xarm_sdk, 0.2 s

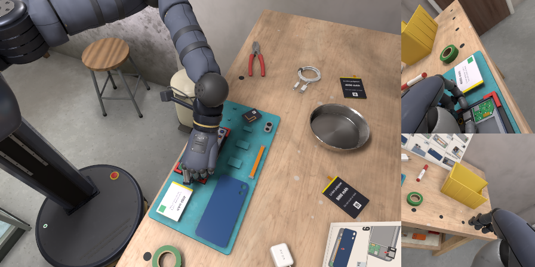R 373 13 280, 0 0 -100, 100 0 0, 96, tips 15 -12 123, 21 106 124, 4 106 125, -13 107 122, -28 104 102. L 456 369 21, 0 0 -100, -51 86 0, 12, tips 18 -28 107, 18 -65 108, 6 -44 64, -10 -42 58, -22 -41 52. Base. Camera 700 217 616, -45 33 -83, 66 75 -6
right.set_servo_cartesian([373.0, 13.2, 280.3, -180.0, 0.0, 90.0])
right.set_gripper_position(850)
right.move_thumb(14.9, -12.0, 123.1)
right.move_index(21.1, 105.6, 124.2)
right.move_middle(3.9, 106.3, 125.3)
right.move_ring(-12.6, 106.7, 121.6)
right.move_little(-28.2, 104.4, 102.2)
left.set_servo_cartesian([456.4, 369.4, 20.6, 180.0, 0.2, -149.6])
left.set_gripper_position(102)
left.move_thumb(17.7, -28.1, 106.7)
left.move_index(17.8, -65.1, 108.0)
left.move_middle(6.4, -44.2, 64.3)
left.move_ring(-10.5, -41.7, 57.6)
left.move_little(-21.8, -41.3, 52.3)
base.move(0.0, 0.0, 0.0)

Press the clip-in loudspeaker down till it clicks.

right.set_servo_cartesian([373.1, 13.3, 280.3, -180.0, -0.1, 90.0])
left.set_servo_cartesian([456.9, 372.7, 23.8, 180.0, 0.2, -149.6])
left.move_thumb(17.8, -28.4, 106.7)
left.move_index(17.8, -65.3, 108.1)
left.move_middle(6.4, -43.8, 65.8)
left.move_ring(-10.5, -41.7, 58.6)
left.move_little(-21.1, -40.5, 52.8)
base.move(0.2, 0.0, 0.0)
